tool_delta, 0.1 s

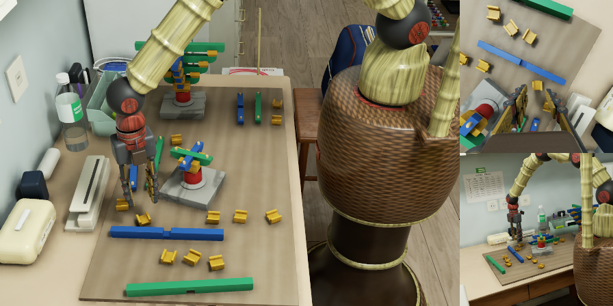R -214 847 933, 1 100 0, -91 1 -42, 42. Camera 955, 0 61 79, 100 0 0

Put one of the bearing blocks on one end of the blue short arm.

R500501524499500500500
